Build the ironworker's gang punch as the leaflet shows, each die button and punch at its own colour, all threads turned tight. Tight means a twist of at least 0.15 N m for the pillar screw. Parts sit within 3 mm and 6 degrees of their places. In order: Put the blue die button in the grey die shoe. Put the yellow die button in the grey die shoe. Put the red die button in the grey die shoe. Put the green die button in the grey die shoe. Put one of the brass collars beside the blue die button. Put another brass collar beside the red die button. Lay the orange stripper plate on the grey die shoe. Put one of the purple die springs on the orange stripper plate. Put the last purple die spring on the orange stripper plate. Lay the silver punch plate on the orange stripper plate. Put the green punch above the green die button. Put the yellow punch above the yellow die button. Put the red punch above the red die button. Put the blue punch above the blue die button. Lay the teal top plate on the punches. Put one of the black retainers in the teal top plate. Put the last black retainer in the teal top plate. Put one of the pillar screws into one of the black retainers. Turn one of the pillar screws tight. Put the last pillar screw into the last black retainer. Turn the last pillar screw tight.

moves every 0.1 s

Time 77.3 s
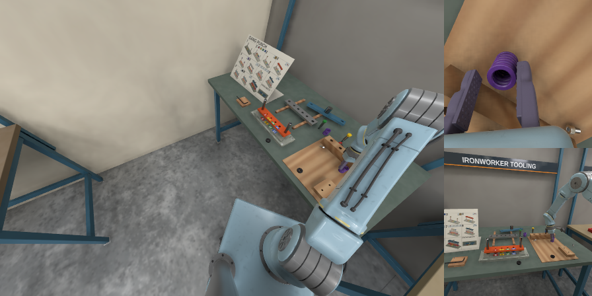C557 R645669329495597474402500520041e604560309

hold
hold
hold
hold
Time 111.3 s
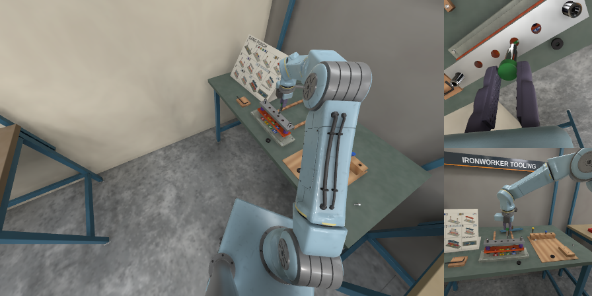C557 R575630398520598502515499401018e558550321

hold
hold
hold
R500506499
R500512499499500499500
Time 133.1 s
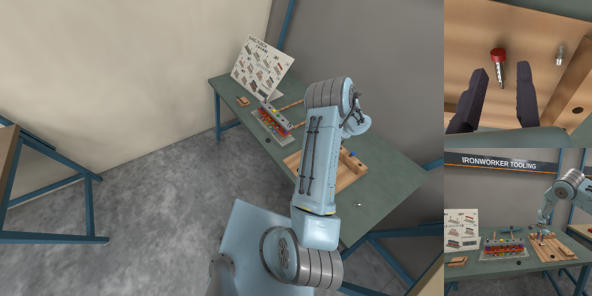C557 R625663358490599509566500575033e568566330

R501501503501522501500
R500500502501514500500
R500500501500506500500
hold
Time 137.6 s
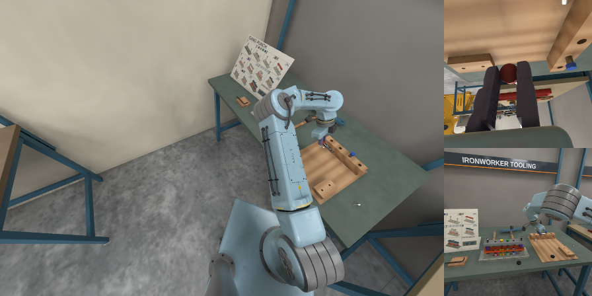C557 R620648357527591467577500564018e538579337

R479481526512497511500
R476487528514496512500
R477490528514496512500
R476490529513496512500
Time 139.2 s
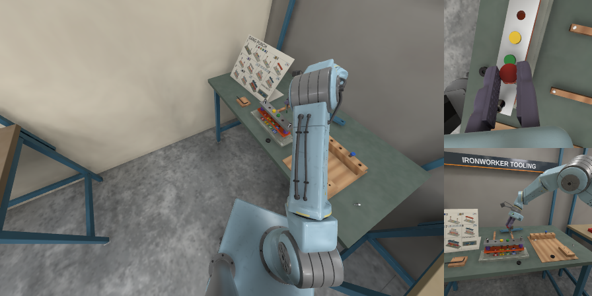C557 R578625405451580536560501580018e554559328

R477487527511496515500
R478490526510496514500
R480502522509497513500
R484515518507498511500e506521512
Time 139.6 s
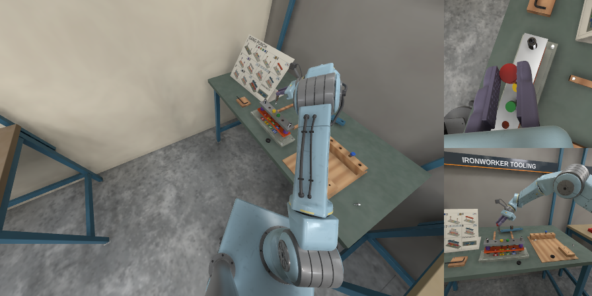C557 R568622417434561543555501583018e559564331

R491519510504498506500e502519510
R497517503
R500508500
hold
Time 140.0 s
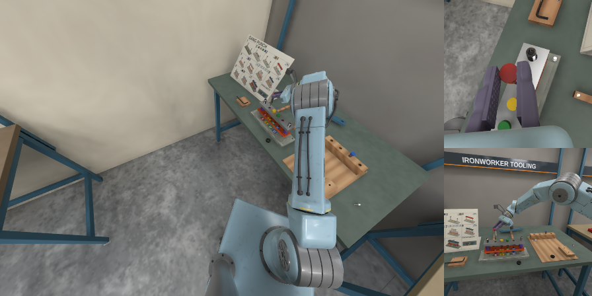C557 R566628419430556544554501584018e560570334

hold
hold
R501506499
R502513499499500499500
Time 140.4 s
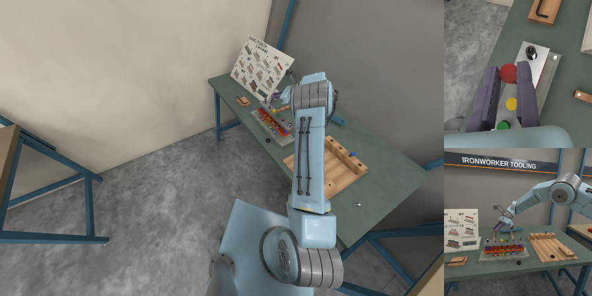C557 R566630419430557544554501584018e560570334

R501518500
R500519500
R500521500
R500523500
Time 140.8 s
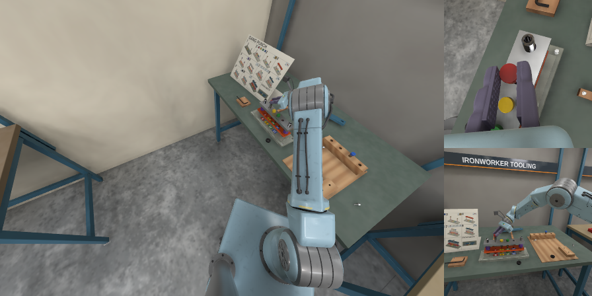C557 R566639419431557544554501584018e561574336

R500522500
R500519499
R500515499
R500511500
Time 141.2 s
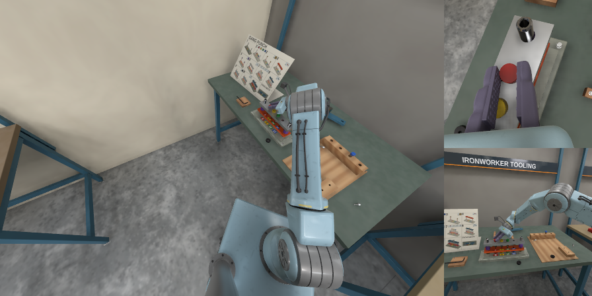C557 R566647419431557544554501584018e562579337

R500506500
hold
hold
R500503499500500500510
hold
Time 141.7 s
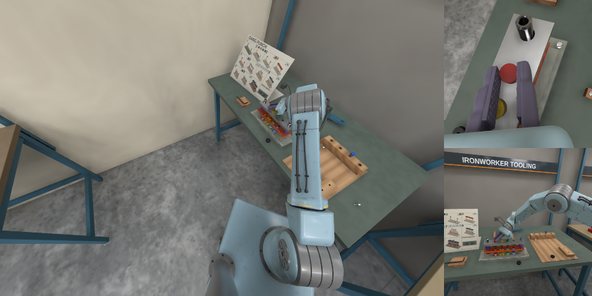C557 R566648419430556544554500584021e562579338

hold
R500502500
R500498500
R501492501
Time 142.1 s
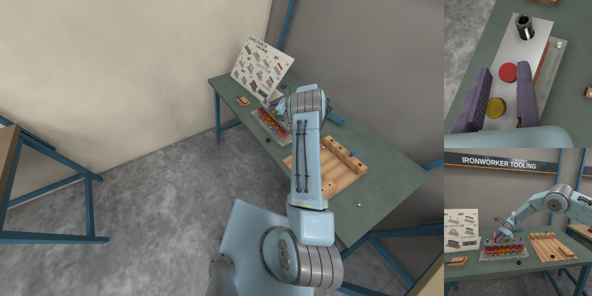C557 R566647419430557544554501584028e562579338

R505484498499497499504
R511479490498492497500
R521484479497485495500
R532494469497477493500
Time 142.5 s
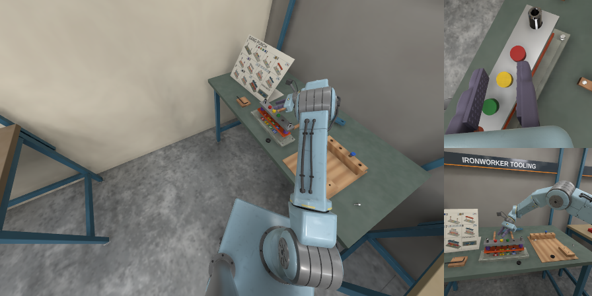C557 R573640413428562530539500592032e567576336

R539503463497472491500e532511498
R541506461497471490500
R540505461498471490500
R542506462500471490500
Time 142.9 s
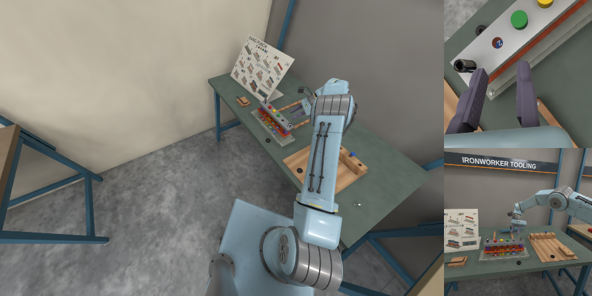C557 R591642396432573497497500600032e580580334

R543506462501471490500
R543505462502470490500
R542504463503470490500
R542505464504471490500
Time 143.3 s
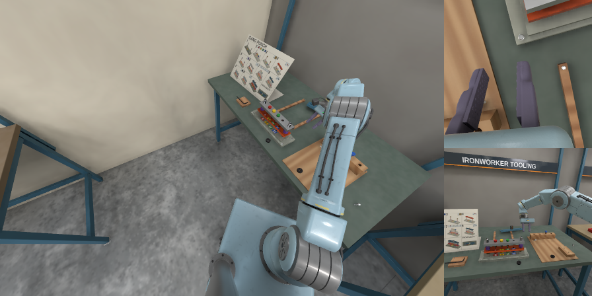C557 R610644380451583475454500589032e589579330

R544505463505471491500
R543505464506471492500e503483491
R544505465507470492500
R543504466508470493500
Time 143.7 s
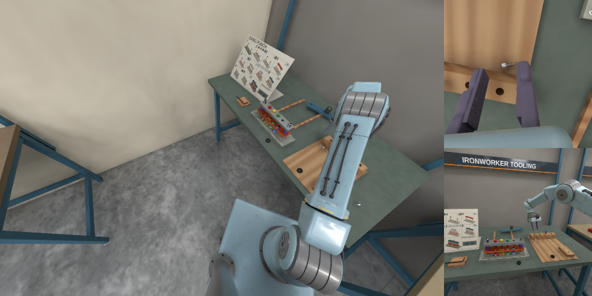C557 R630647364474591467421500561032e591572326

R543504466509471494500
R543504466509471495500
R540504468509472496500
R539504470509474497500
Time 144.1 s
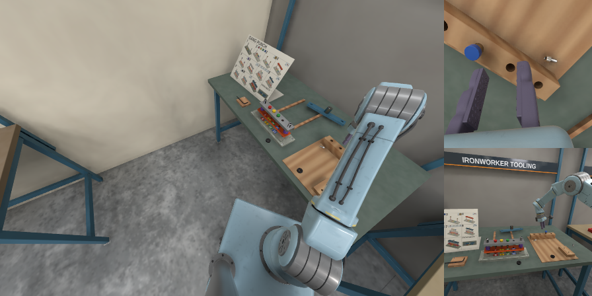C557 R648648350493596473402499522032e596563317

R531503476508479498500
R521502484505485499500
R510501492503492499500
R504501497
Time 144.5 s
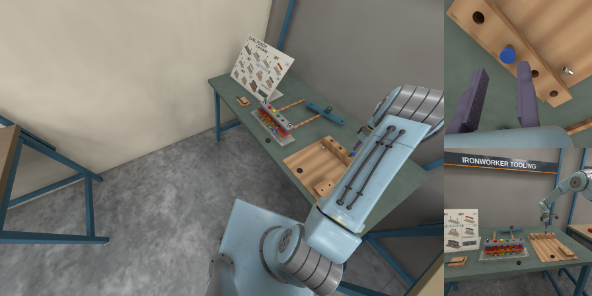C557 R656649344499598479400500503032e601558311

hold
hold
hold
R500505500
R500512501
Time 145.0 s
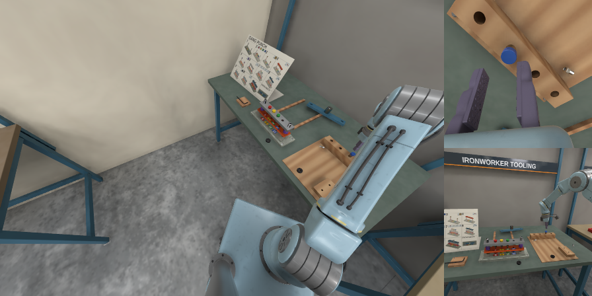C557 R656650344500598479400500503032e601559311

R501518501
R501520500
R501517500
R501512500
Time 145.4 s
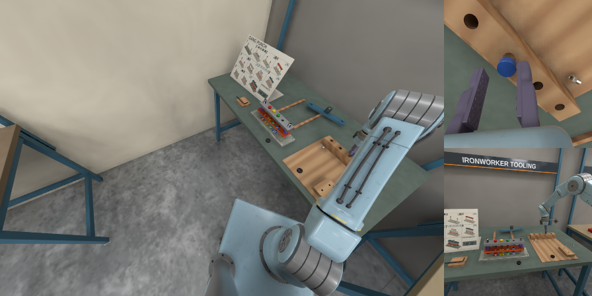C557 R656657344500598479400500503032e603563313

R501505500
R501501500
hold
R500500500500500500467
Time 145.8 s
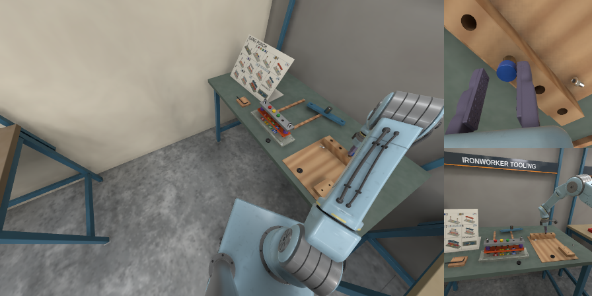C557 R657659344499598479400500503032e604564313

hold
hold
hold
R500500500
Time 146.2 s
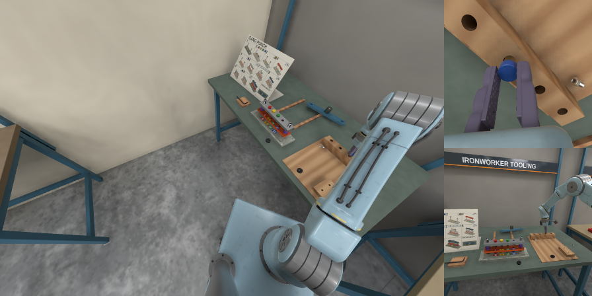C557 R657659344500598479400500503019e604564313

hold
hold
hold
R500494500
R500487500
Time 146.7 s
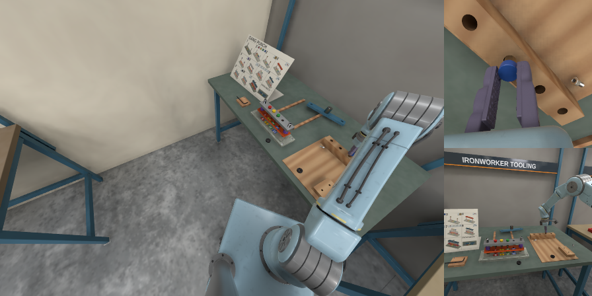C557 R657658344499598479400500503018e604563313

R500476500
R498468501
R490467507
R479471513
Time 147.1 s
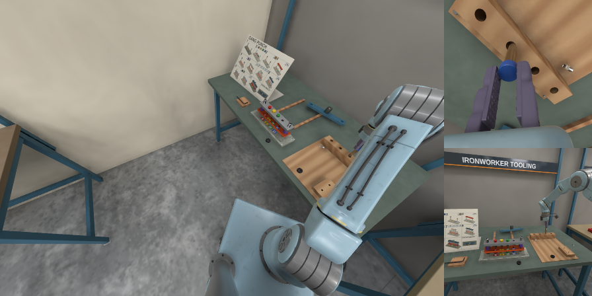C557 R656648344500598480400500503018e600557310

R468479520
R459484524
R456487526e471492509
R456487526e471493509
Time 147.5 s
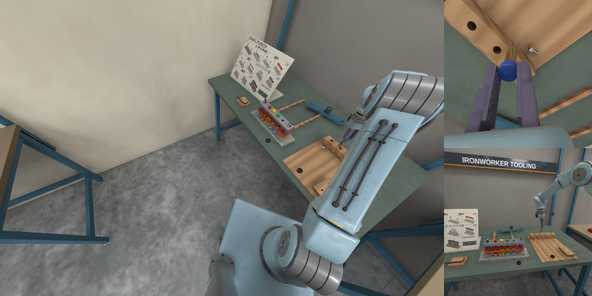C557 R641639353500598479400500503018e589552312

R456487526
R457486526
R456487527
R456488527499500501500
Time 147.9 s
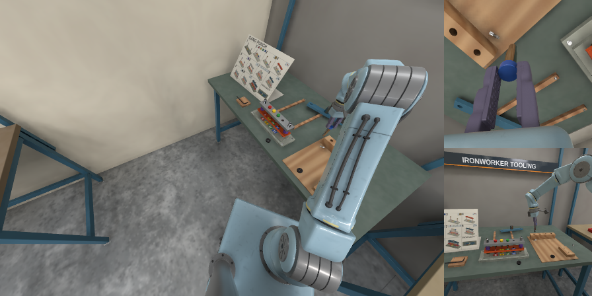C557 R619632366500598479400500503018e578549315

R456487527
R457487526
R457487526
R457487526
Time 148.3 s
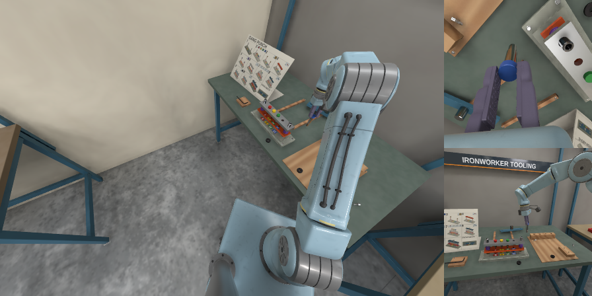C557 R602627377499598479400500503018e568550319

R457487526
R458489525
R463502522
R470515518
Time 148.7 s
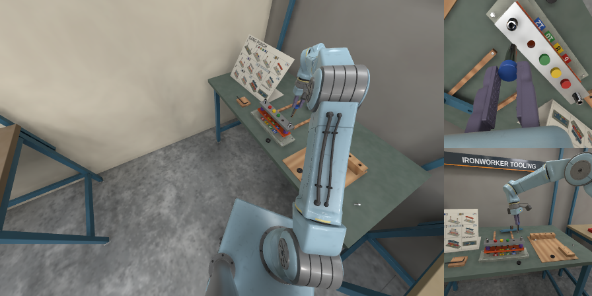C557 R582623389499598478400500503018e560554324

R483519511
R495515503
R500508499
R501503500
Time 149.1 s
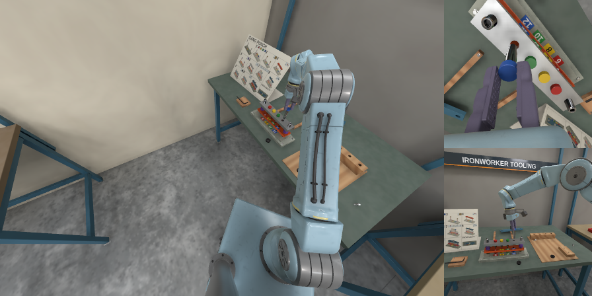C557 R577630391499598479400499503018e558557326

hold
hold
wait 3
R500499499
hold
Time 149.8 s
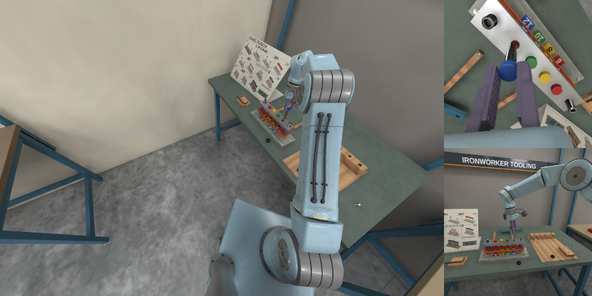C557 R577630391499598479400500503018e558557326

hold
hold
R500506501500500501500
R499512502500500502500
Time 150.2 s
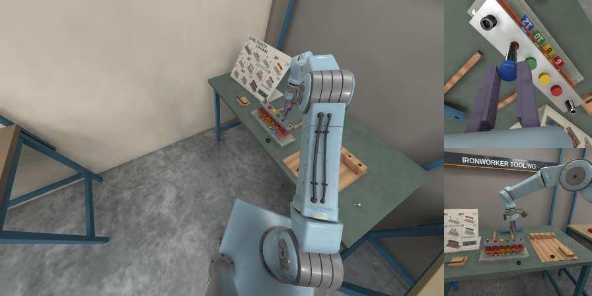C557 R577631391498598478400499503018e559558327

R500516501
R500517500
R500520500
R500522500e497509506
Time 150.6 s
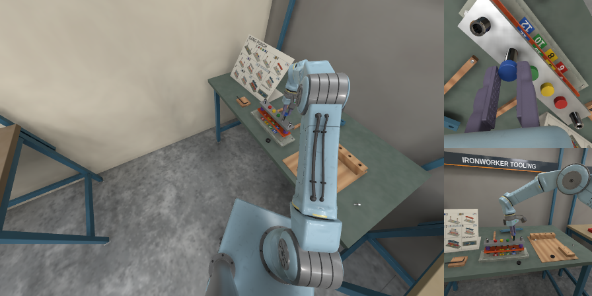C557 R577640392497598478400498503018e559561329

R500521500
R500519500
R500515500
R500510500
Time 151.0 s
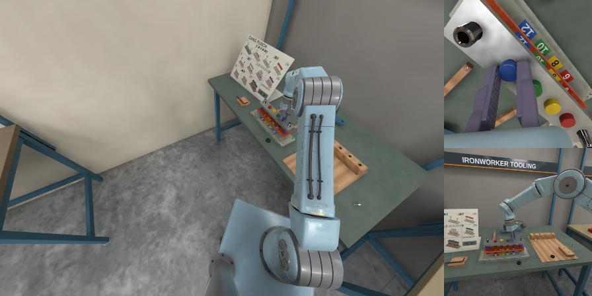C557 R577647392497598478400498503018e559564331

R500505500
hold
hold
hold
R500500500500500500510
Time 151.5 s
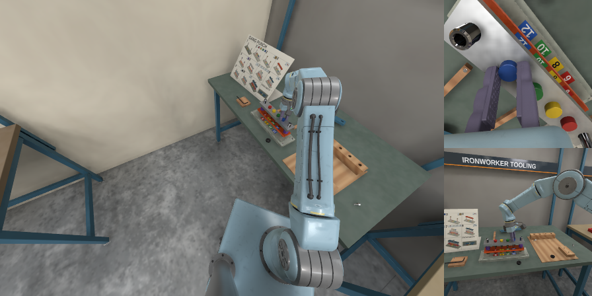C557 R577648392497598479400498503018e559565331

R500500500500500500509
hold
hold
R500497500
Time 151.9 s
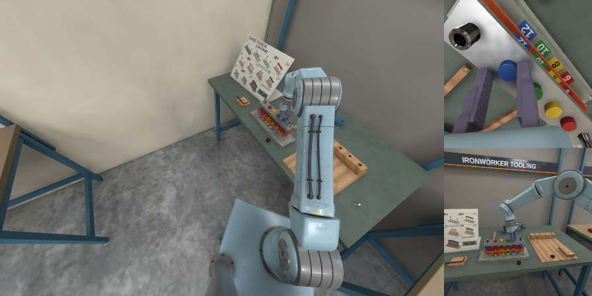C557 R577648392497598479400498503028e559565331

R499491500
R503484501499497500520
R513480504496490500500
R527485508492482499500
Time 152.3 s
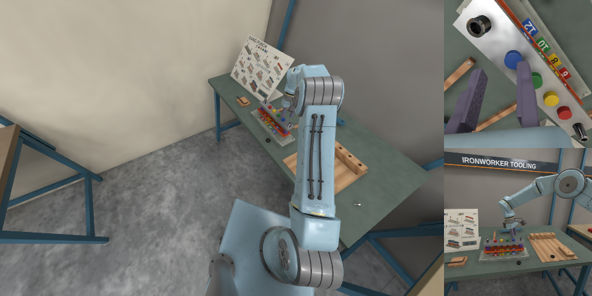C557 R580642393499597476400498496040e560565331

R540498511489474497500
R546507511488469496500
R550510508488466494500
R550510505488466493500
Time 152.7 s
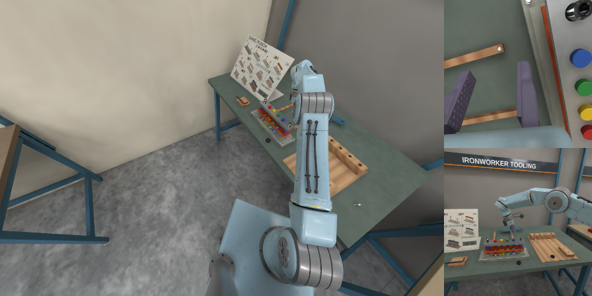C557 R599643397519591464411500454048e567583338

R549510505489466491500
R551510508490466489500
R551508512492466488500
R552508518493466488500
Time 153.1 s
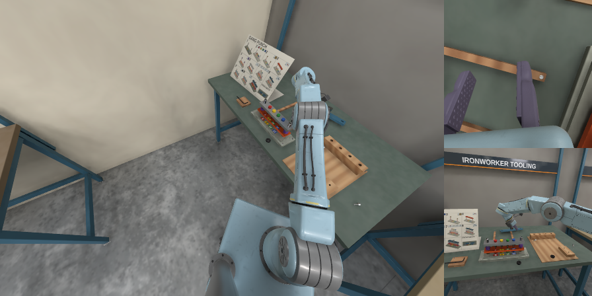C557 R621647400550580468445501416048e571592340

R551507523495467488500
R550507527497467487500
R549507529499467487500
R549507530500468487500
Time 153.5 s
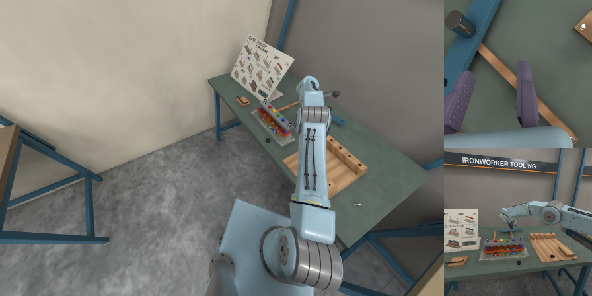C557 R642649411574567494491501400048e577597340

R549507530502468487500
R546507528503468488500
R541506523504470489500
R534506518505474491500
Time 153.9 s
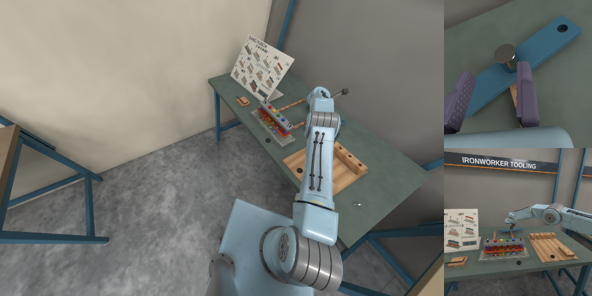C557 R660651422580554527532501405048e587601337

R524506512504481494500
R513504507503488497500
R505501504
hold
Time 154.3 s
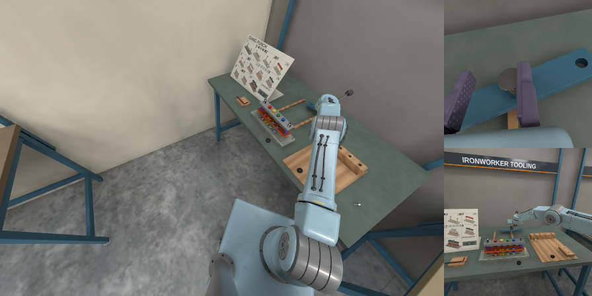C557 R669653427574546549554502416048e591603336

R500500500500500500500
hold
R500502500
R500507499499500501500
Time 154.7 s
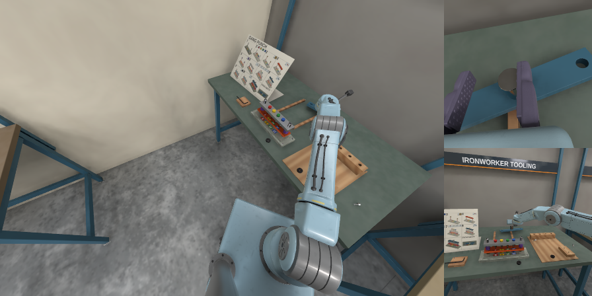C557 R669654427574546549554502416048e591604336

R501513498498500501500
R501517497
R500519499
R499519500
